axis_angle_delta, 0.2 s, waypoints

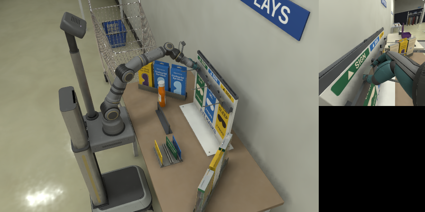R 637 20 383, 81 0 -59, 1 -100 0, 13, tips 14 21 104, 13 55 105, 5 38 53. Base. Camera 12 -1238 1344, 21 70 -68, 95 -30 -3

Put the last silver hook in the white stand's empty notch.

position: 0.0 0.0 0.0; rotation: 0.71 0.14 -0.69 0.7; gripper: 1.6; thumb: 0.0 -0.3 0.0; index: 0.0 0.3 0.0; middle: 0.0 0.0 0.1
base: 0.0 0.0 0.0
